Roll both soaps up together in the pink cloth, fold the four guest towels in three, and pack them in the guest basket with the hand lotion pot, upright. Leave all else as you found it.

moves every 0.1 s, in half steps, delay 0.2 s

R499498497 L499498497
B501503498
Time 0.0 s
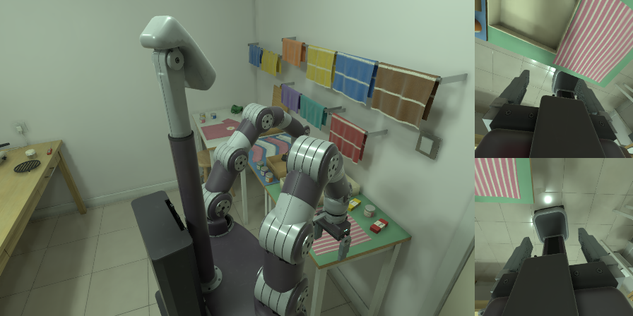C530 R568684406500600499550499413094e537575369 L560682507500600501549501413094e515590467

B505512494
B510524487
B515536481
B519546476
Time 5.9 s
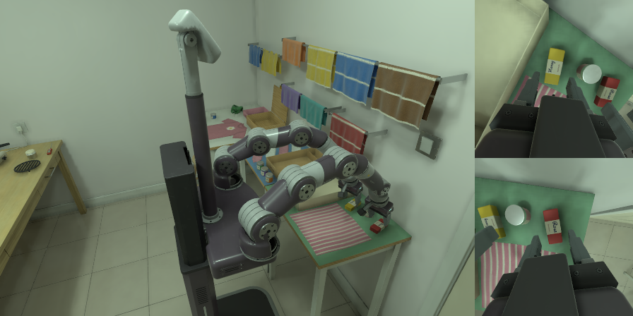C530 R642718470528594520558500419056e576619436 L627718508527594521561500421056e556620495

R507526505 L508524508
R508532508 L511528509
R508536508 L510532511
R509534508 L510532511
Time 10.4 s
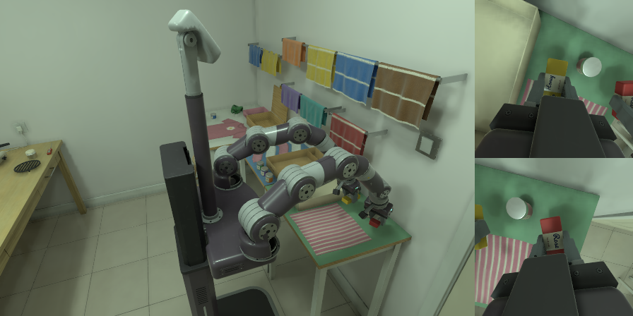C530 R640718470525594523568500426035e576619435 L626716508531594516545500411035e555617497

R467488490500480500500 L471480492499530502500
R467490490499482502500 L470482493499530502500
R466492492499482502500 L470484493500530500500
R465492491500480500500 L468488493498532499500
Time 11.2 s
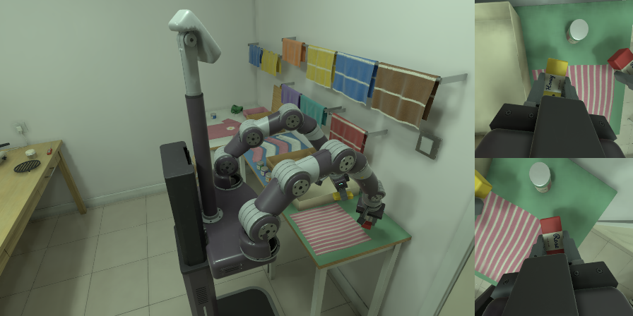C530 R627715465518594530586500449035e572610430 L614710505535594501501500400035e547604500

R459498493499482502500 L465494500500528500500
R465498495499486502500 L469496502500524500500
R474498495500490500500 L474498499500520500500
R482498496500492500500 L480498500500514500500
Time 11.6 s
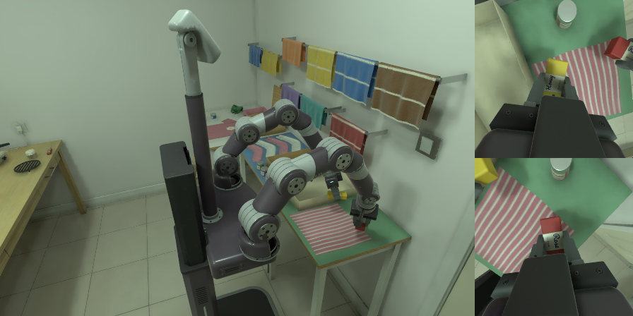C530 R619714464513594532592500462035e568607429 L606708505534594493480501402035e543600503

R488500497
R494498499500498500500
hold
hold
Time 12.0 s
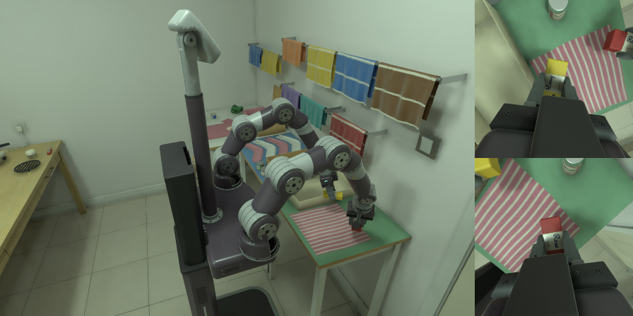C530 R615714463511594532594500467035e567606428 L602708505533594490470501405035e540600504

R493498497500496500500 L493498497500506500500
R485498494500492500500 L488498493500514500500
R476498490500486500500 L483498488500522500500
R471500487500482500500 L480500487500528500500
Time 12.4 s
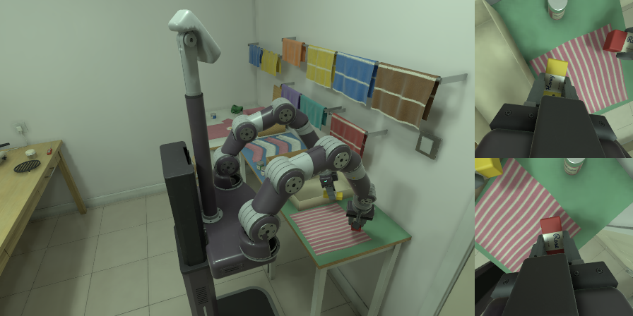C530 R614714463510594533595500469035e567606428 L602708504533594490468501405035e540600504

R469500491500482500500 L475502487500530500500
R466502492500482500500 L475502487499532502500
R467502494500480500500 L476504485499532502500
R467502494500480500500 L474506484500530500500
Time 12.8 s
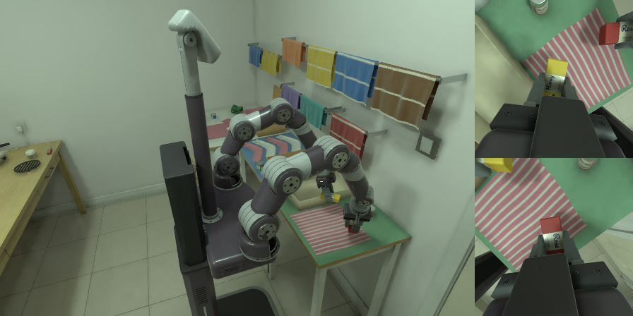C530 R608715461506594534598500482035e564604426 L598709502530594483448501414035e538600504

R467504496498480499500 L472510483498530499500e501504503
R468504499500480500500 L472510485498530499500e503504503
R469506502500480500500 L472510485500530500500
R469506502500482500500 L472512485500530500500
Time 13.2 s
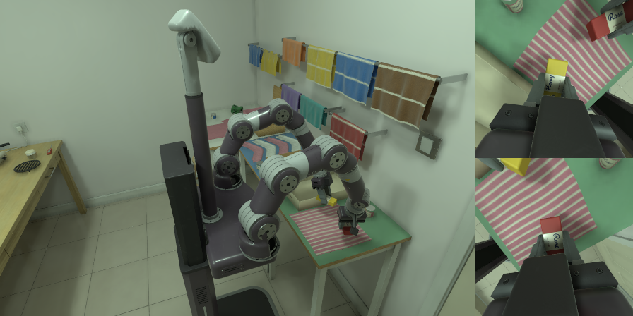C530 R601716460502594534600500496035e563604426 L592711498524594476430500429035e538601505

R468506503500482500500 L472514483500530500500
R467508505500480500500 L470516483500530500500
R467510505500480500500 L470516484500530500500
R469512506500480500500 L472518485500530500500
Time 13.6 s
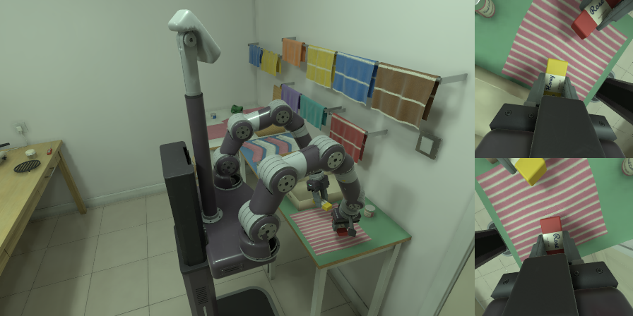C530 R596717461497594534600500509035e562604426 L587714495519594472417500444035e538602505

R471518507500482500500 L476526481499526502500
R474526510500484500500 L481532479500520500500
R480526511500488500500 L487530479500516500500
R485522509500494500500 L491524481500510500500
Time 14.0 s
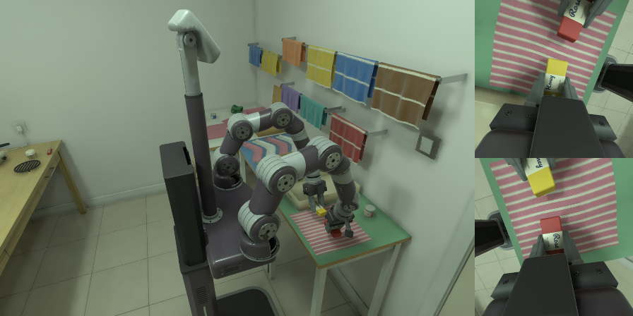C530 R589721462492594533597500524035e561607429 L582719491511594468407499465035e540606504

R491512505500496500500 L496512489
L497504497
hold
L498498499500502500500
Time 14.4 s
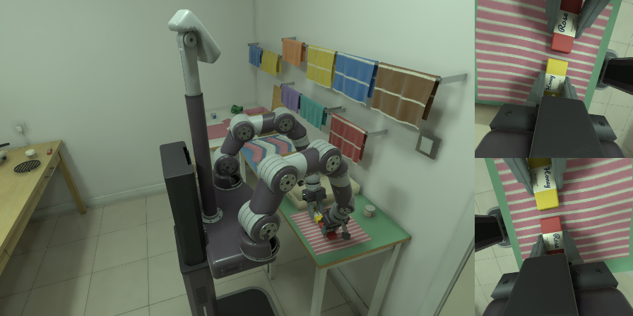C530 R586725464490594532596500529035e561610430 L580724488509594468405499470035e541609503

hold
hold
R499504502 L501504498
R503510503 L503510497499500497500
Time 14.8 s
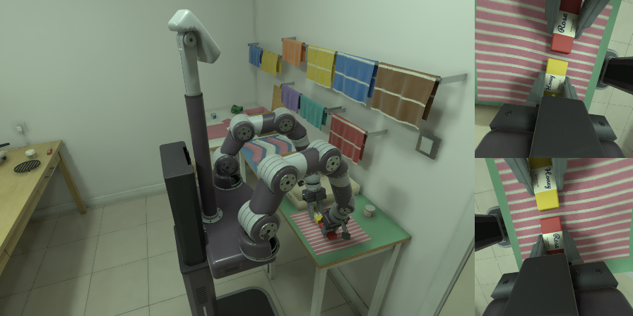C530 R586725464490594532596500530035e561610430 L580724488509594467404499471035e541609503

R506516507 L506514496
R508516508 L508516497
R504516506 L506516496
R501512503 L501512498
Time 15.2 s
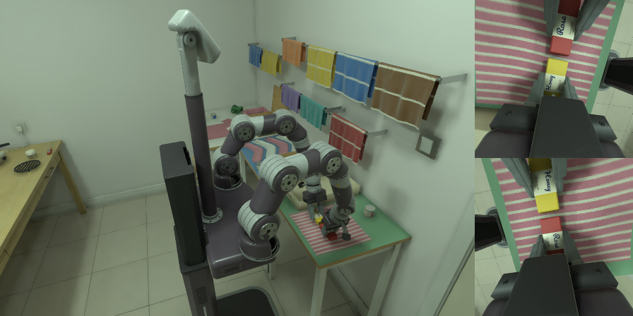C530 R587728465490594532596500530035e563612431 L581726488510594467404500471035e542611503

R498508499 L498508499501498498500
R498504499e506502501 L498504499
Re506500501 L498502499
hold
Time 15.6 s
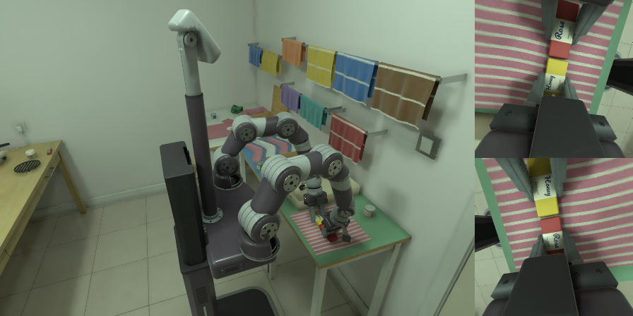C530 R588731466490594532596500529035e564615432 L582730487511594467404500470035e543614502

R498500499
hold
hold
hold
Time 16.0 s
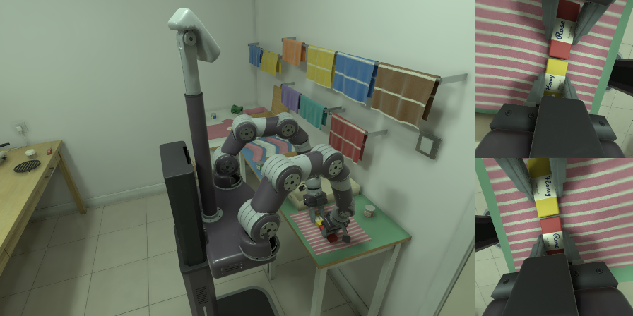C530 R588731466490594532596500530035e564615432 L582730487511594467405501470035e543615502

hold
R498500499501502498514 L500500500500500500514
R498498499
R498498499500500500500
L498498499
hold
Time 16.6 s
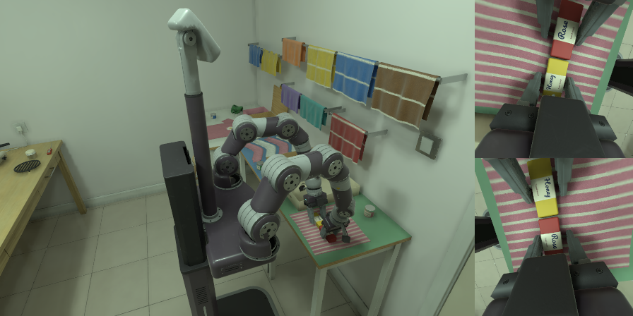C530 R588731466491594533596500529049e564615432 L582730487511594467405501470049e544615502

hold
R498486495498500499500 L495484502502500501500
R500472491496500498500 L493470506504500502500
R497462488495500498500 L490460509505500502500
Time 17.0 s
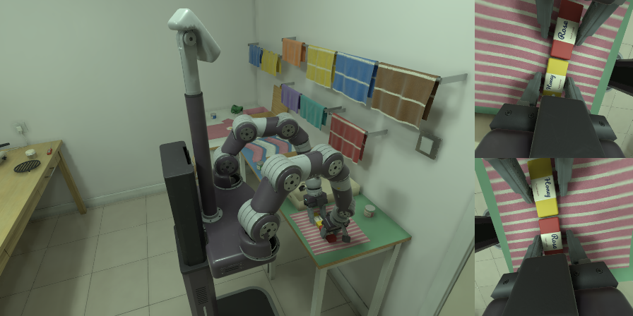C530 R588731466490594533596500529049e564614432 L582730487511594467405500470049e543614502

R491462485492500499497 L483462510507502503497
R482476481488498497500 L475476511513502506500
R473492477485498495496 L466492509516500507500
R461502470481500494500 L454500506519500506496
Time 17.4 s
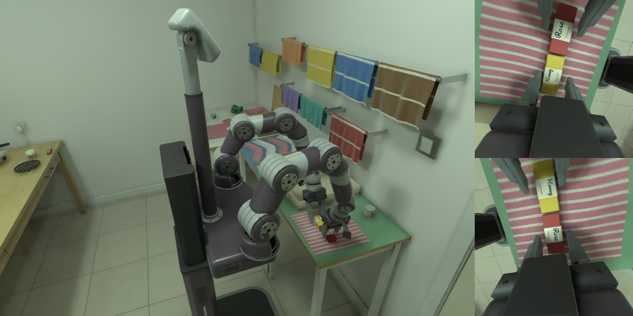C530 R587724463492596528596500529046e561607431 L580722489509596472404500471046e540606501

R452504466478500495497 L444502504519500506500
R451504468478500495500 L442504503521500507497
R457508473481500494500 L449508502521500507495
R467518477483500495500 L460518502517500505500
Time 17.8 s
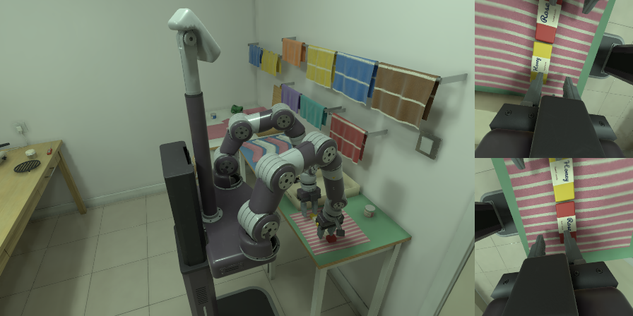C530 R580724457495599516596500530039e558603433 L571722491505598483404500471042e539603498

R475526482485500495497 L471526502515500505500
R481524487488500497500 L479526502513500506500
R486518492492500499500 L487520501507500503500
L491510500504500502500
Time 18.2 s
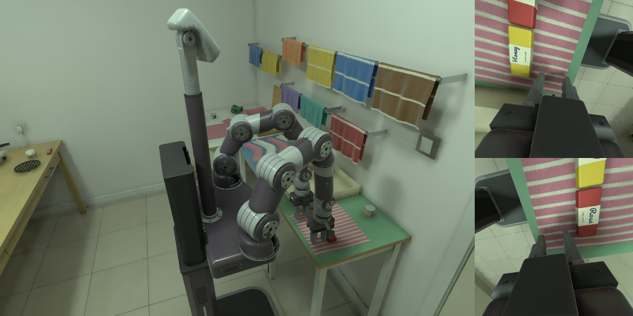C530 R573727452499600504596499530036e557603439 L563726491502600496404500471037e541602494

R496502498 L494502499
hold
hold
R498500499 L500500500
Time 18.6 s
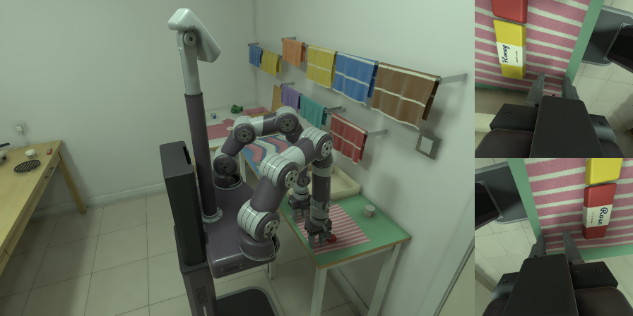C530 R571730451500600500595500530036e558604442 L561729491500600500404500471037e543604492

R498504499 L500504500
R496506498 L500508500501500498500
R496508498 L500508500
R496508498 L500508500
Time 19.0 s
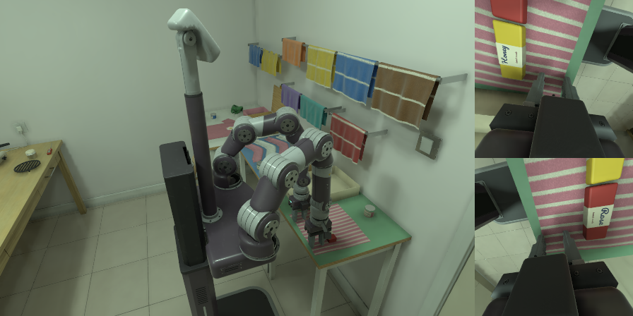C530 R571731451500600500596500530036e558605442 L562730491500600500404499471037e543605492

R496508498 L502506501
R498506499 L500504500
L500504500
L500502500500500500497
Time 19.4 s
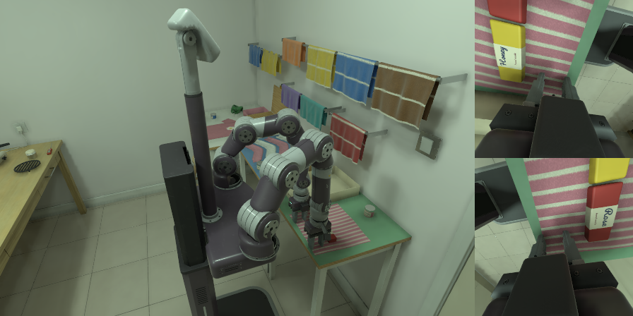C530 R571732451500600500595500530036e559606442 L562731491500600500404500471037e544607492

L500502500500500500509
hold
L497502501
hold
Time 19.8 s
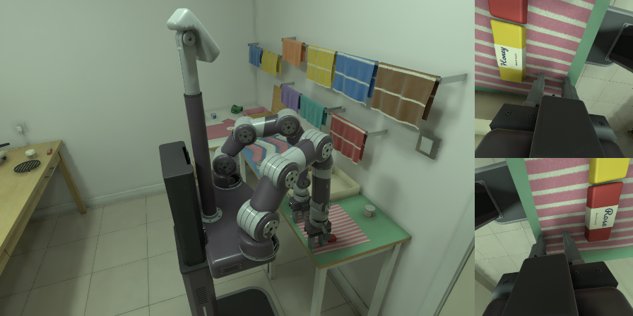C530 R571732451500600500596500530036e559606442 L562732491500600500404500471036e544607492

hold
R498506499501502498495 L500502500500500500495
R500506500
R504506502501500498495 L502502501500500500496
L504502502
R506506501500500500495 L504502502500500500495
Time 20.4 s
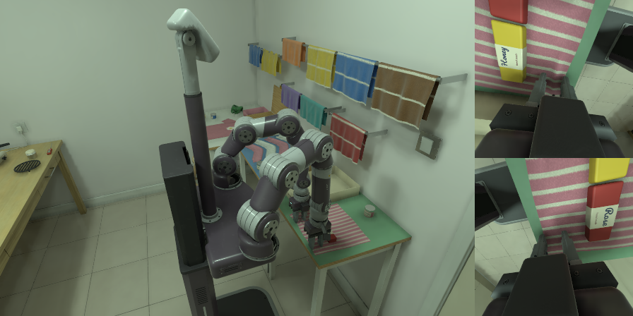C530 R571732451500600500596500529028e559606442 L562732491500600500404500471027e544607492

R506506501 L504502502
R506506501501500498495 L505502502500500500495
R505506502
R505506502501500498495 L504502502500500500496
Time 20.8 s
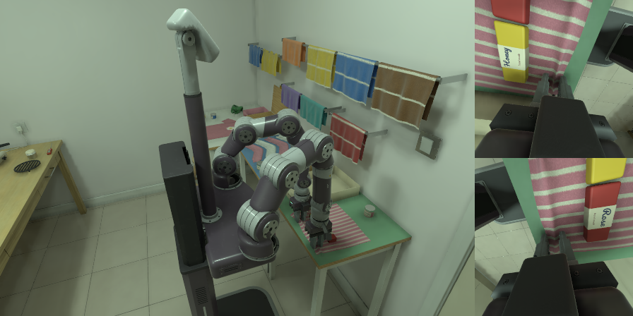C530 R572732451499600499596501529023e560606442 L563732491500600500404500471022e545607492

R505506502 L504502502
R506506501501500498496 L504502502501500498496
R506506501 L504502502
R506504501500500500497 L504502500500500500497
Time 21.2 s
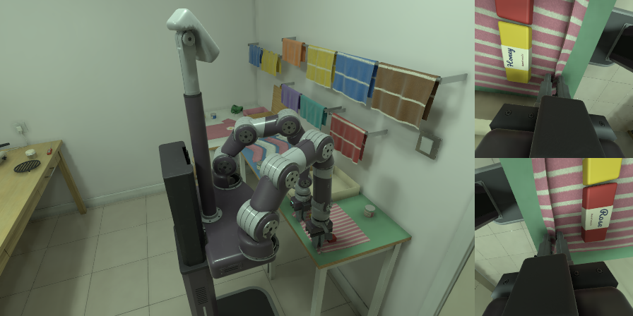C530 R573732452500600500596500529010e560607442 L564732492500600500404500471009e545607493

L506502501
R504504502501500498497 L505502502500500500497
R504504502 L504502502
R504504502
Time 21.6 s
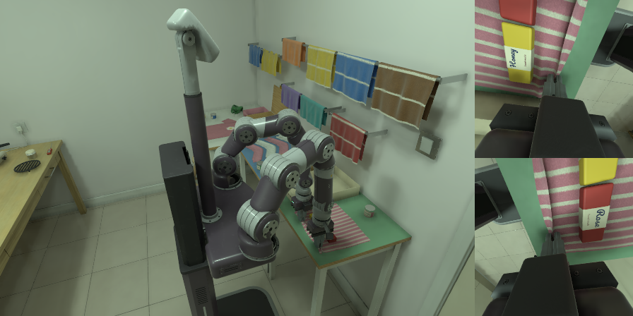C530 R574732452499600500596501529004e560607442 L565732492500600500404500471004e545607493

hold
hold
R500504500500500500505 L500502500500500500505
hold
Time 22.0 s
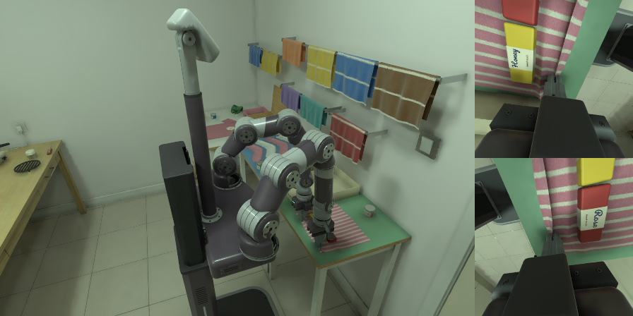C530 R574732452500600500596500529002e560607442 L565732492500600500404500471002e545608493

hold
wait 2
R500498500 L500498500
R500492500501500503500 L501492498499500502500
R502482501500498504500 L501482498498500504500
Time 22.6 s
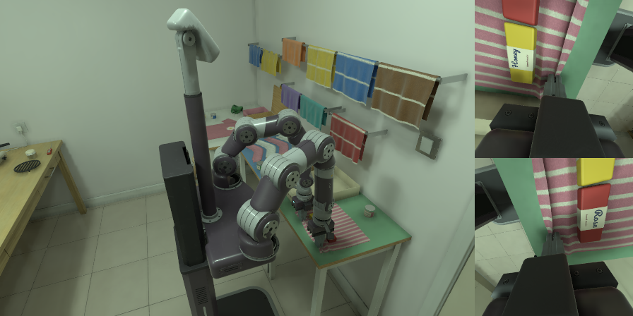C530 R574732452500600500596500529002e560607442 L566731492500600500404500471002e545607493

R504476502498498505500 L500476500499500506500
R505474502497500507500 L502476501499500508500
R507476503498500510500 L506480501498500510500
R512480503498500510500 L510482502496500509500
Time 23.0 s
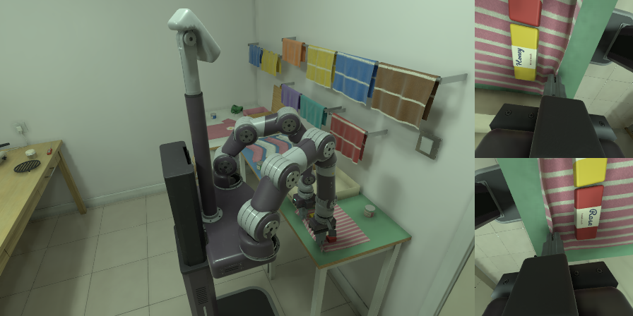C530 R575728452497600499595504530002e560605441 L566728492497600499404497471002e544605493

R515482505497500512500 L512482503495500511500
R517482505497500512500 L514484504497500512500
R519484506495500511500 L514488504497500512500
R519490506495500511500 L515490505495500511500
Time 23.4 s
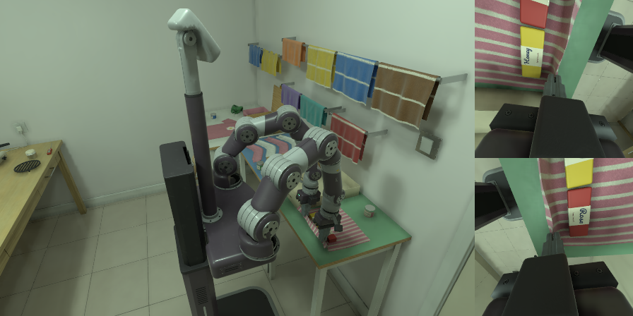C530 R579724453487599497595513529002e562603439 L569724493488599496405487471002e545605495

R519494506498500510500 L514492504495500511500
R519496506498500510500 L514496504498500510500
R517498505498500510500 L514498504498500510500
R520500504496500509500 L514498504498500510500
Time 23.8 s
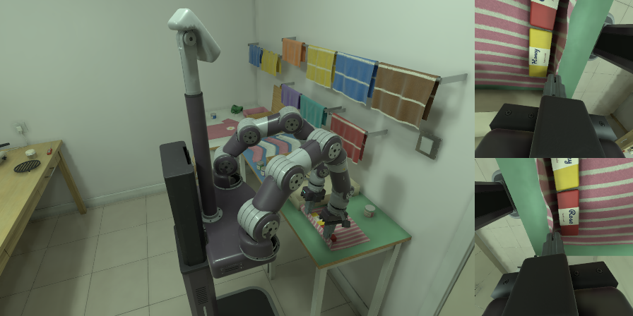C530 R583722455480598494593521529002e565606440 L572722494480598494407479471002e547607497

R520500504496500509500 L514500504496500509500
R521502507498500510500 L515500505496500509500
R520502509498500510500 L514500504498500510500
R519504506497500507500 L514500504499500508500
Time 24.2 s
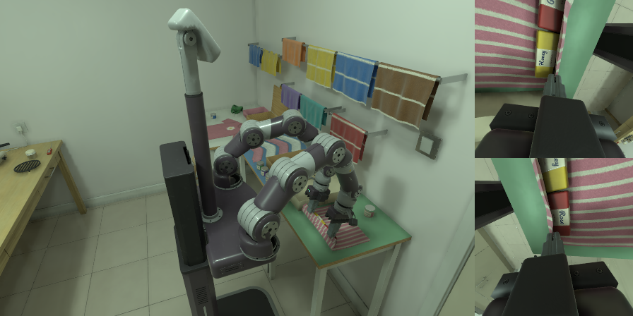C530 R588723456472596492591529528002e569611440 L576722495472596491408471472002e551611498

R516504503497500507500 L512500503497500507500
R512504503 L508500501498500505500
R507502503500500504500 L504500502498500504500
R504500502 L502500501
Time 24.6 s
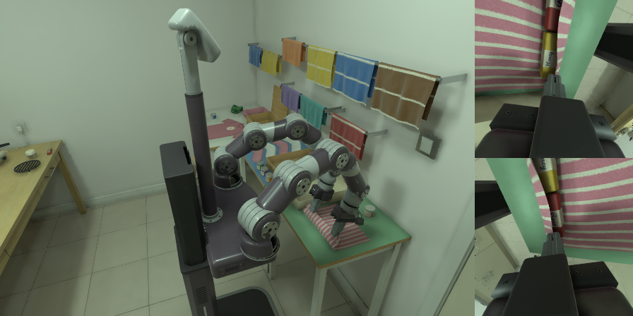C530 R592724457467594490590535528002e572616441 L579723496467594490410465472002e553615499

R500498500500500500500
hold
hold
hold
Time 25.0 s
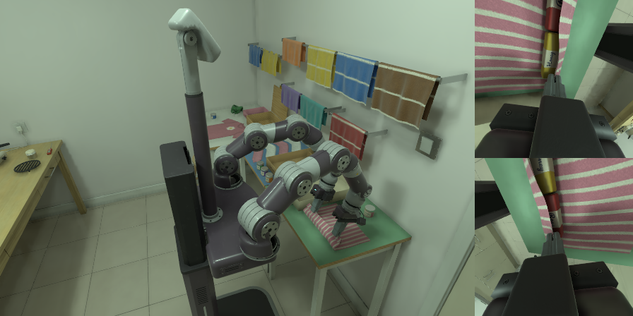C530 R593724458466594490589535528002e573617441 L579723496466594490411465472002e554616499

R500500500501500498500 L502498501501500498500
R502502501500500496500 L504500502502500496500
R504500502501500494500 L504500502502500495500
R504500502501500494500 L504500502502500495500
R502500501502500495500 L504500502502500495500
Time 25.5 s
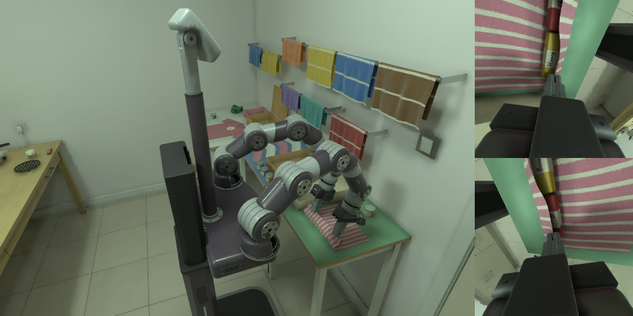C530 R593724458468594490590534528002e572616441 L580723497468594490410466472002e553616499

R502500501502500495500 L504502502501500494500
hold
L500498500
hold
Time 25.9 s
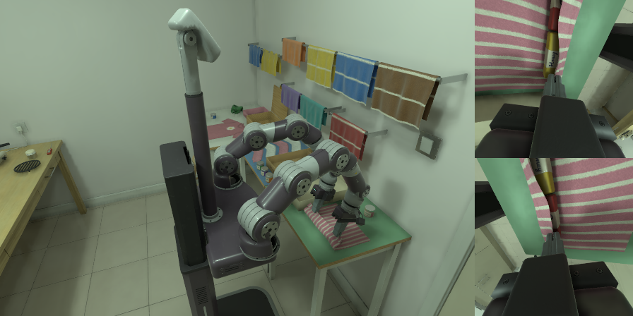C530 R594724458472596491591530528002e572616441 L581724497472596491409470472002e553615499

hold
R499498497500500500510 L498498499500500500510
R499498497501500498509 L498498499501500498509
R500496500
R500496500501500498508 L500496500501500498508
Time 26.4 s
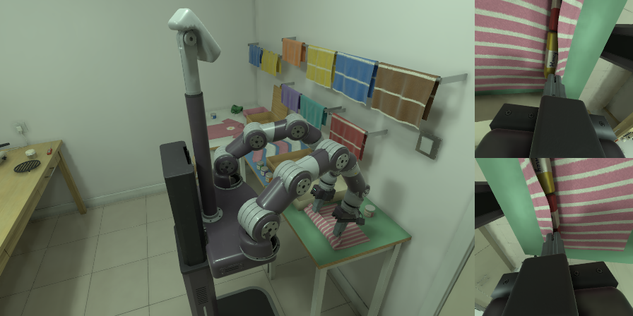C530 R594724458472596491591530528012e572616441 L581723497472596491409471472007e553615499

R500494500 L500494500
R501492498500500496504 L500494500501500498504
R503490499501500494500 L502492501502500495500
R502486501503500493504 L504488502504500491504
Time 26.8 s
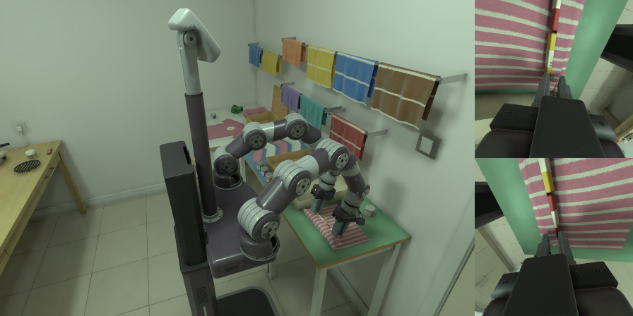C530 R594724458473596492592528528019e571615441 L581723497473596492408472472019e553614499

R505480502504500491500 L506480501504500491500
R507476503503500488504 L508476501503500488504
R512476503504500486500 L514476504504500486500
R514476504504500486503 L515476506504500486503
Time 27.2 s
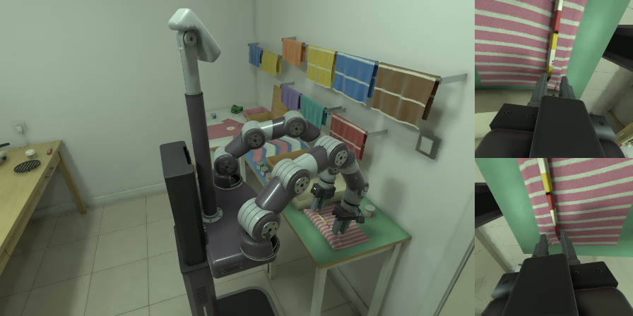C530 R596721458479598494593522529031e569610440 L583720497479598494407478471032e550610498

R519478506504500486500 L521478507504500486500
R521480507504500486500 L525482509506500487500
R517484505502500490500 L521486507504500491500
R514490504503500493500 L515488505503500493500
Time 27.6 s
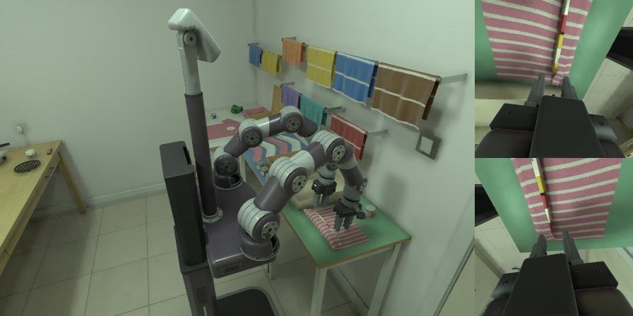C530 R600716460489599496595511529034e566605439 L587715499489599497405489471034e548606498

R507494503 L508494501
hold
L498498499
hold
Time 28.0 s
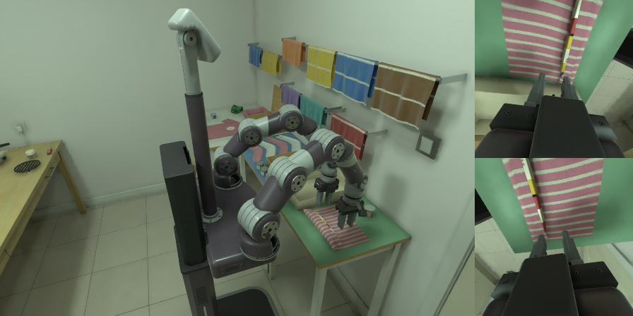C530 R602715460493600498595507530034e566604438 L590714500493600499405493471034e547605498

R496500498
R489504500499502497500 L491506496499500497500
R480512500500502496500 L484512491500500496500
R473520501502500495500 L478520486501500494500
R470524500503500493500 L475524482501500492500
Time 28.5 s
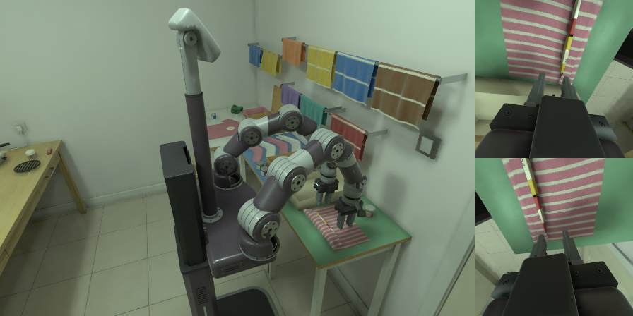C530 R600716461495600498596505529034e565604439 L589715499495600498405494471034e547605498

R474522499501500492500 L479524484501500492500
R480520500 L485520489501500494500
R487518501501500498500 L488518493
R489516500 L492516494
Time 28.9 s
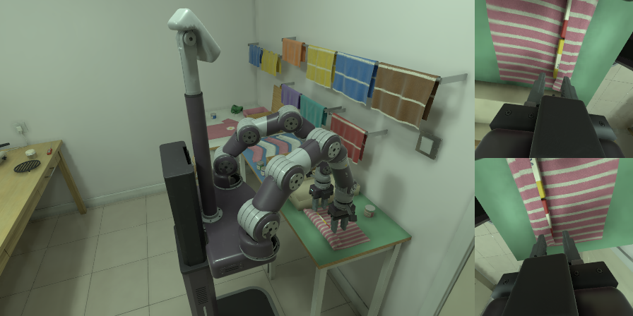C530 R596721461500600499596501529034e563604440 L585720496499600499404499471034e546605496

R492514499 L493514495
R493510497 L495510496
R496506498
L498502499
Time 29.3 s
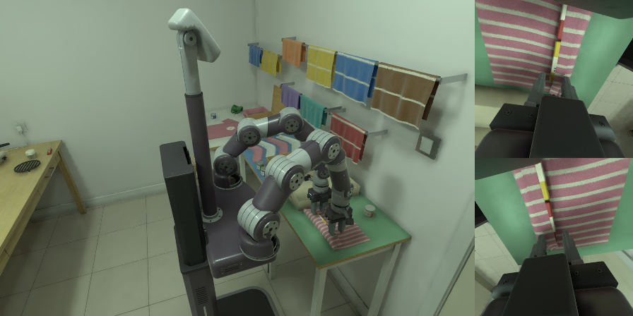C530 R594724461500600499596500529034e564607441 L583724495500600499404500471034e547607495

hold
hold
hold
hold
